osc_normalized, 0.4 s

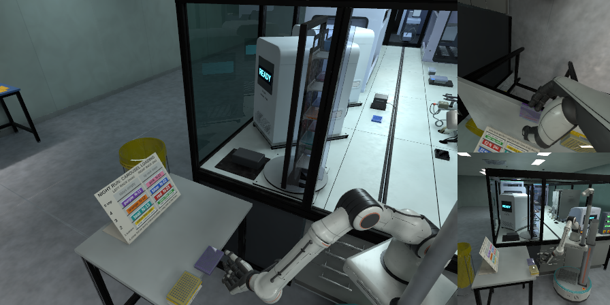R 426 601 62, 97 25 -1, 0 -1 -100, 49, tips 21 31 177, 33 102 178, 9 102 178, -14 57 94, -30 55 85. Base. Camera -278 898 1094, 78 -34 -53, -40 -92 -1

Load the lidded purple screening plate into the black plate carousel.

[0.024, 0.052, -0.055, -0.001, -0.009, -0.011, 0.28, 0.000, 0.000, 0.000, 0.000, 0.000, 0.000, 0.000, 0.000, 0.000, 0.000, 0.000, 0.000, 0.000, 0.000, 0.000, 0.000, 0.000, 0.000]
